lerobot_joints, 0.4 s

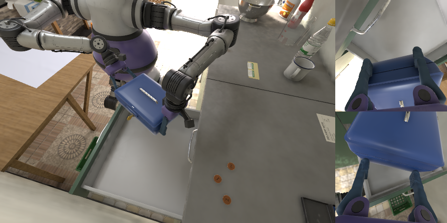R joints 90 1 -97 111 -136 55 66, 368 197 270, 37 66 -66, 87 -49 0, 100. L joints 113 64 -114 90 100 -87 85, 503 437 280, -1 -1 -100, 87 -48 0, 100. Torso joints 130. Camera 802 478 790, -55 -12 -82, -26 97 3
{"right_j1.pos": 89.9, "right_j2.pos": 1.2, "right_j3.pos": -97.4, "right_j4.pos": 110.8, "right_j5.pos": -136.4, "right_j6.pos": 55.2, "right_j7.pos": 65.5, "right_grip.pos": 100, "left_j1.pos": 112.6, "left_j2.pos": 63.8, "left_j3.pos": -113.9, "left_j4.pos": 89.7, "left_j5.pos": 100.3, "left_j6.pos": -86.7, "left_j7.pos": 84.5, "left_grip.pos": 100, "t1.pos": 130.5}

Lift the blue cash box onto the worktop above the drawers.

{"right_j1.pos": 88.7, "right_j2.pos": 4.6, "right_j3.pos": -92.7, "right_j4.pos": 110.9, "right_j5.pos": -142.8, "right_j6.pos": 41.4, "right_j7.pos": 59.6, "right_grip.pos": 100, "left_j1.pos": 121.1, "left_j2.pos": 73.1, "left_j3.pos": -110.1, "left_j4.pos": 95.7, "left_j5.pos": 101.5, "left_j6.pos": -98.2, "left_j7.pos": 93.6, "left_grip.pos": 100, "t1.pos": 132.5}
